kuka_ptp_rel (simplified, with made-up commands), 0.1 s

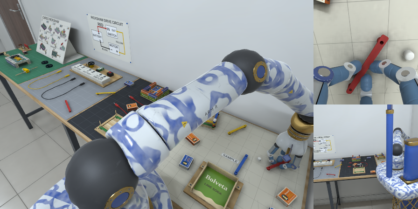R joints 33 71 -28 61 32 55 -100, 474 -436 15, 0 0 -100, 79 61 0, 14, tips 0 -16 147, 13 8 147, -12 8 147. Torso joints 586. Base. Camera -73 -134 614, 75 25 -61, 32 -95 0

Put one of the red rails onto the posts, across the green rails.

GRIP(8.9)
SET_thumb({thumb_x 0.0, thumb_y 5.0, thumb_z -1.9})
SET_index({index_x -0.6, index_y 0.1, index_z -1.6})
SET_middle({middle_x 4.9, middle_y -3.2, middle_z -1.8})
